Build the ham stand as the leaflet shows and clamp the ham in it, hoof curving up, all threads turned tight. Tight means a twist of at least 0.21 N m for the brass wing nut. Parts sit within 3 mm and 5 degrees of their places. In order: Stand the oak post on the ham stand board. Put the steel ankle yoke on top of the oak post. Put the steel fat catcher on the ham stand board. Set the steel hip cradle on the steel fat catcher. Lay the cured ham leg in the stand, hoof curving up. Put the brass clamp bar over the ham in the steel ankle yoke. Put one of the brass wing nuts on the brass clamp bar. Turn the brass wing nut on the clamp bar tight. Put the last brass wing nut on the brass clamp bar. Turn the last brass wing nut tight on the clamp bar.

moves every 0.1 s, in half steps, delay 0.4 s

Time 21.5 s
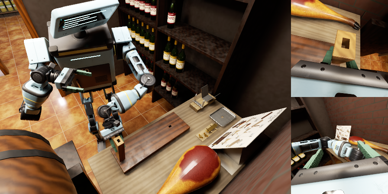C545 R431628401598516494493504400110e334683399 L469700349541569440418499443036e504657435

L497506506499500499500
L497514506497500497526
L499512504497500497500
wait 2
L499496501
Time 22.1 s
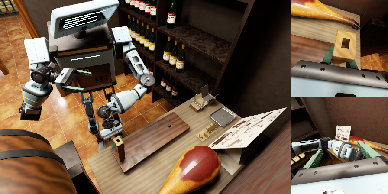C545 R431628401598516494493504400110e334683399 L469701350542567439418499443036e504658435

L493484510
L486468520
L481458529
L477452533
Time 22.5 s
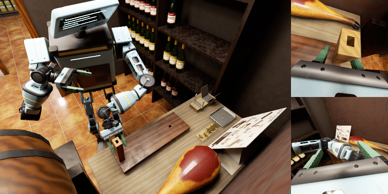C545 R431628401598516494493504400110e334683399 L469702350542567439418500443062e503658435

L477450533
L478452532
L482460527
L486470520
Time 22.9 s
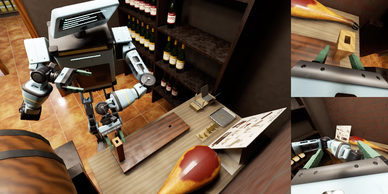C545 R431628401598516494493503400110e334683399 L465695355542567438418500443062e505656435

L492484512
hold
hold
L501500499
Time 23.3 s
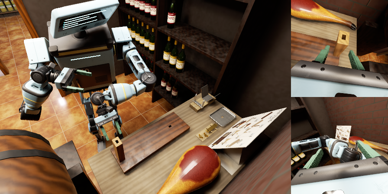C545 R431628401598516494493504400110e334683399 L461685362542567438418500443062e505653434

L504498501
L522496518500502500500
L543492536499504499497
L563490552499504499500
L575488563497504500500
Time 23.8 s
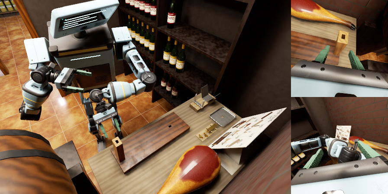C545 R431628401598516494493504400110e334683399 L460684363542567439418500443062e505652434

L581486569497506500500
L581484569499506499500
L579484567499506499500
L579486567497506497497
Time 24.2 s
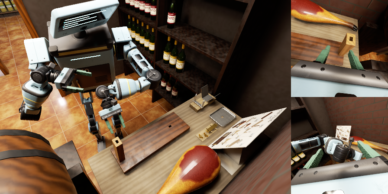C545 R431628401598516494493504400110e334683399 L471682371541566437416499445059e519652444

L581488569497506497500
L581486569499506499500
L579484567499504499500
L579486567499504499497
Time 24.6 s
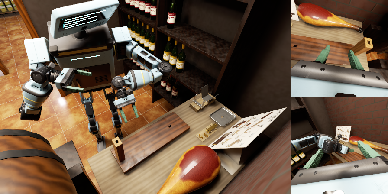C545 R431628401598516494493504400110e334683399 L491678388538564433413499450056e536648465

L581488566499506499500
L581488566497506497500
L581492566497506497500
L579498567499506499500
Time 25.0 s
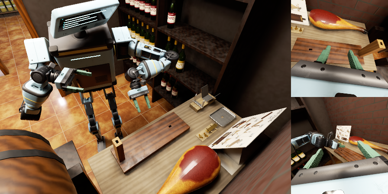C545 R431628401598516494493504400110e334683399 L506675401536563431412499453053e546641493

L579502567499506499500
L579508567497506500497e453456619
L579516567497506500500
L581520566496506499500
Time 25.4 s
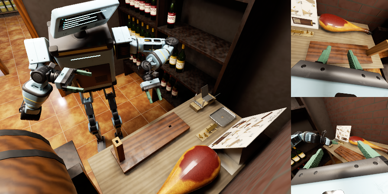C545 R431628402598516494493504400110e334683399 L524673416533561428410499457053e545630525

L579528565499506499500
L576534562499506499500
L574538562497506500500
L574542562497506500500
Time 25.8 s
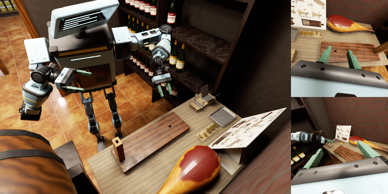C545 R431628402598516494493504400110e334683399 L541676431530559425408499461050e535620547

L574544562497504500500
L575544560499504499500
L575544560499506499500
L572546561497506500500
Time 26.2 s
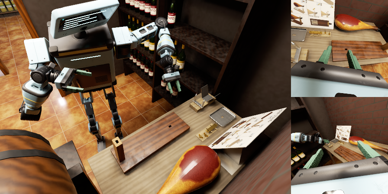C545 R431628401598516494493504400110e334683399 L558683445528557423406499466050e529615554

L572544561496504499500e512516490
L574544562497504497500e519516480
L574544562499504499500e521524478
L568544556499506499500
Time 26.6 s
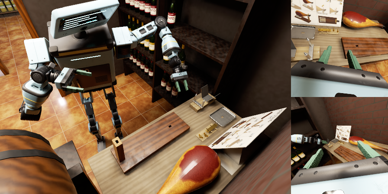C545 R431628401598516494493504400110e334683399 L575693458525556421405499470050e529616555

L556534545
L542524534500502500500
L523512519
hold
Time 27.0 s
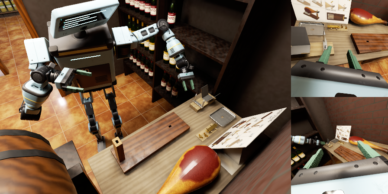C545 R431628401598516494493504400110e334683399 L590703472522554419404500473050e533621550

hold
hold
hold
hold
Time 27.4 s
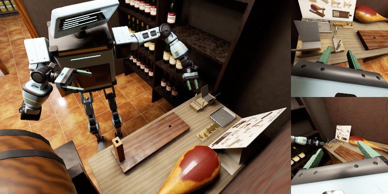C545 R431628401598516494493504400110e334683399 L598707478521554418403500475050e535624547

hold
L505516483
L511534466
L512538456
L512534459
L509528464
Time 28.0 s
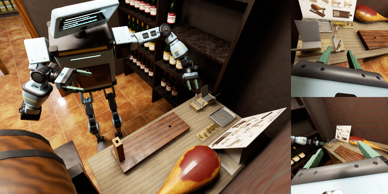C545 R431628401598516494493503400110e334683399 L598707478521554418403500475050e536625546

L508524469
L509520470
L509518473
L504512484
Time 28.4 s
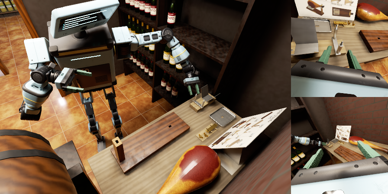C545 R431628401598516494493504400110e334683399 L600715469521554418403500475050e540631537

L500504494
hold
L500498500500500500460
L500500500500500500460
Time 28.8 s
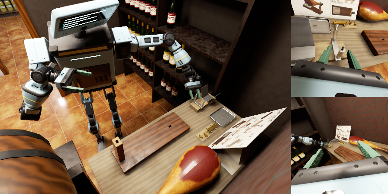C545 R431628401598516494493504400110e334683399 L602719463521554418403500475050e543633531

L500500500500500500460
L500500500500500500469
hold
L501500501
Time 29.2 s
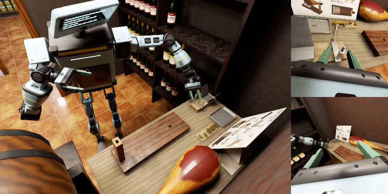C545 R431628401598516494493503400110e334683399 L602719462521554418403500475031e543633532

hold
hold
hold
hold
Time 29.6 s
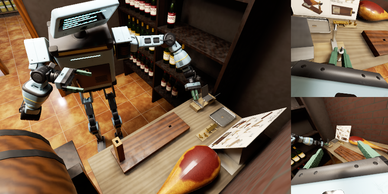C545 R431628401598516494493504400110e334683399 L602719462521554418403500475014e543633531

L500478500
L500454500
L496434496
L483430492
L460438475
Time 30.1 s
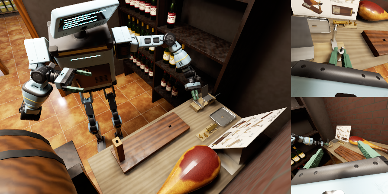C545 R431628401598516494493504400110e334683399 L602719462521554418403500475014e542633533

L435450458
L422460445
L419466442
L419468440
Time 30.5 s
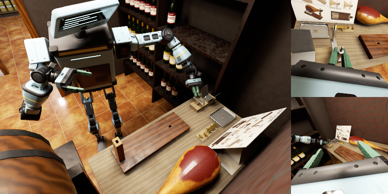C545 R431628402598516494493503400110e334683399 L599706461521554419403500474014e538626542

L419468440499502499500
L419468440
L419468440497502500500
L419468440
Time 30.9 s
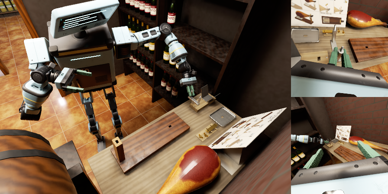C545 R431628401598516494493504400110e334683399 L581698448521554419403500474013e536622546

L419468440497502500500
L419468440
L419468440
L418468441
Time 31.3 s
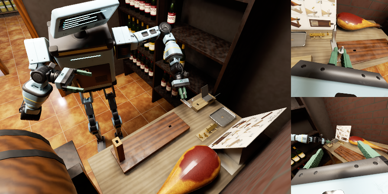C545 R431628401598516494493504400110e334683399 L565692436521554418403500475013e536623545

L419468443499502499500
L421468441
L421470441
L421470441
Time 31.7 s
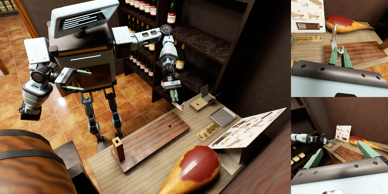C545 R431628401598516494493504400110e334683399 L546685421521554418403500475013e540625538

L419470440
L419468440
L421468441e509522395
L419470443497502500500
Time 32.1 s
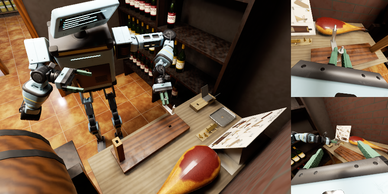C545 R431628401598516494493503400110e334683399 L530680410520554418403500476013e545632523

L421468441
L421470441
L419470440
L419474440
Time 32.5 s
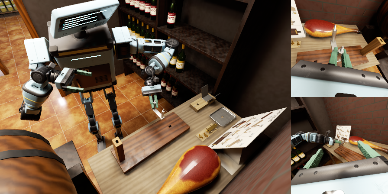C545 R431628401598516494493504400110e334683399 L513673397520554418403500476013e548637501

L419472440
L418478441e449496394
L418482441
L417486440
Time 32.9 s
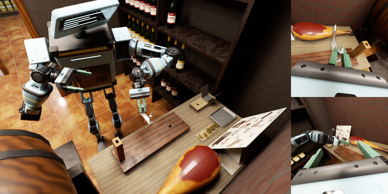C545 R431628401598516494493503400110e334683399 L495667383519554418403500477013e542640476

L418494438
L419494440
L422498442
L435500455
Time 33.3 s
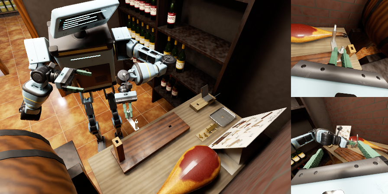C545 R431628401598516494493503400110e334683400 L477663370520553418403500477013e530640453

L454500470
L478498485
hold
hold
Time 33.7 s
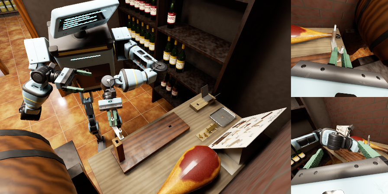C545 R431628401598516494493504400110e334683399 L460662357520553418403500477013e516641438

hold
hold
hold
L500498500
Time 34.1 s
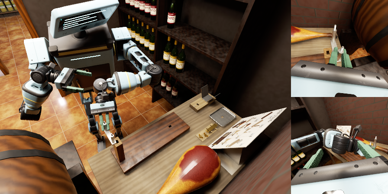C545 R431628401598516494493504400110e334683399 L456663354519553418403500477013e513641436

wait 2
L516502498510498496500
L530508495518496490500
L531510494518498490500
L524514495515498493500
L514514497
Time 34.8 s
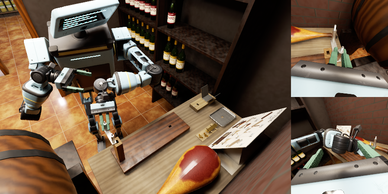C545 R431628401598516494493504400110e334683400 L457663354520556419403502476013e513640436

L503514497503500497500
L500510494500500497500
L498510490500500500500
L500510489497500503500
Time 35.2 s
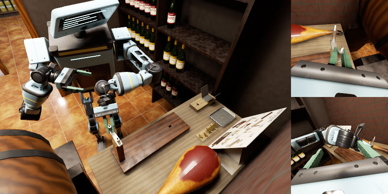C545 R431628401598516494493504400110e334683399 L462666353525563427404509475013e513638436

L500510492496500504500
L501498499490500504500
L500496508487502505500
L503498511486500503500
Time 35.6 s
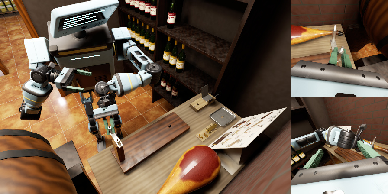C545 R431628401598516494493504400110e334683400 L462668351525563426404510475013e512639435

L504500510486500503500
L502500507485500505500
L503500508487500505500
L502506510492500503500
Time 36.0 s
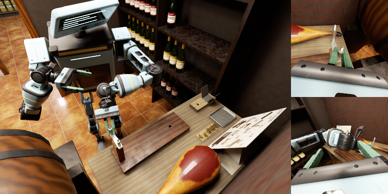C545 R431628402598516494493503400110e334683399 L462668352523557421403505475013e515641438

L500510508
L500508503
hold
hold
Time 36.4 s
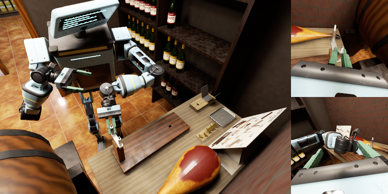C545 R431628401598516494493503400110e334683399 L463669354521551417403499475013e517644440

hold
L500506503
L500516503
L500522503
L501520501500502500526
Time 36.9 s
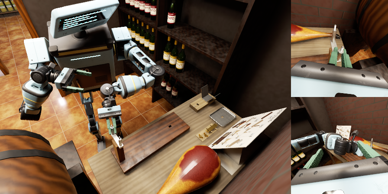C545 R431628401598516494493504400110e334683399 L463670354521551417403499475013e517645441

L501512501
hold
hold
L499498501
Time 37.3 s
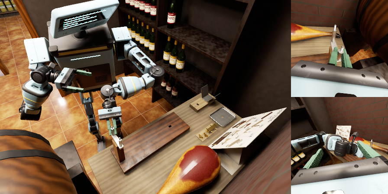C545 R431628401598516494493504400110e334682399 L463673354521551416403499475013e518647441

L495486514
L492474528
L492464540
L491460544500498500493
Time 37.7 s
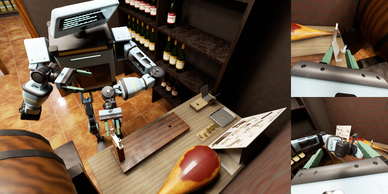C545 R431628401598516494493504400110e334683400 L463675354520551416403499476039e518648442

L493462545
L497468541501500499485
L509488522503502500500
L520510505
